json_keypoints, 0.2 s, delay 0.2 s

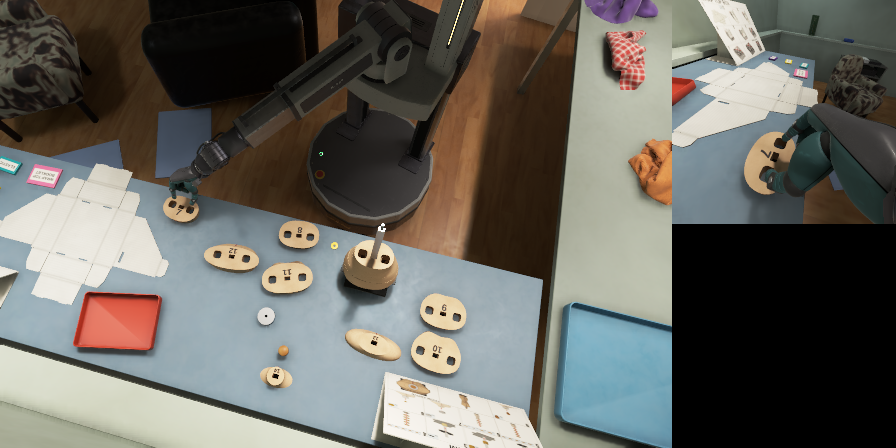R 729 -345 825, 49 10 -87, 20 -98 0, 27, tips 15 16 122, 15 80 123, 6 36 86, -9 31 78, -19 32 70. Base. Camera 971 386 2178, -29 -18 -94, -51 86 0
{"arm": {"points": [670.5, -356.9, 928.6, 724.6, -321.9, 824.6, 734.2, -368.3, 824.8], "thumb": [15.2, 15.6, 122.2], "index": [15.2, 79.5, 123.1], "middle": [6.3, 36.5, 86.4], "ring": [-9.1, 31.3, 78.2], "little": [-18.6, 32.1, 70.3]}, "base": [0.0, 0.0, 0.000]}

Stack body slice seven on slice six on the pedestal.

{"arm": {"points": [671.7, -375.4, 904.5, 726.0, -341.0, 800.4, 735.3, -387.4, 800.7], "thumb": [15.1, 15.7, 122.2], "index": [15.1, 79.4, 122.9], "middle": [6.2, 36.6, 86.6], "ring": [-9.2, 31.2, 77.5], "little": [-18.1, 32.2, 70.9]}, "base": [-0.1, -0.1, 0.000]}
